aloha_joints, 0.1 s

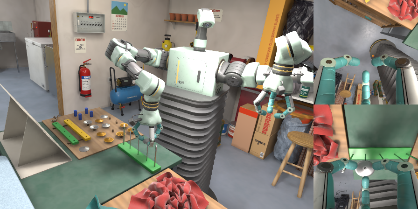R joints 104 6 -112 89 -99 84 7, 489 26 932, 0 0 -100, -69 -72 0, 38, tips 0 -29 132, 23 12 132, -22 12 132. L joints 148 78 -120 119 -121 139 -62, 324 421 1118, 0 0 -100, 64 -77 0, 31, tips 0 23 132, 20 -12 133, -20 -12 133. Torso joints 357. Base. Camera 1163 463 1410, -80 -49 -36, -54 84 8
[2.585, 1.366, -2.095, 2.076, -2.106, 2.429, -1.088, 0.22, 0.000, 0.023, 0.132, 0.020, -0.012, 0.133, -0.020, -0.012, 0.133, 1.807, 0.104, -1.956, 1.545, -1.735, 1.458, 0.124, 0.26, 0.000, -0.029, 0.132, 0.023, 0.012, 0.132, -0.022, 0.012, 0.132, 0.357, 0.000, 0.000, 0.000]

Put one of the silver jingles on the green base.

[2.585, 1.366, -2.095, 2.076, -2.106, 2.428, -1.088, 0.22, 0.000, 0.023, 0.132, 0.020, -0.012, 0.133, -0.020, -0.012, 0.133, 1.760, 0.097, -1.976, 1.538, -1.766, 1.420, 0.150, 0.16, 0.000, -0.028, 0.132, 0.019, 0.011, 0.130, -0.019, 0.011, 0.131, 0.357, 0.000, 0.000, 0.000]
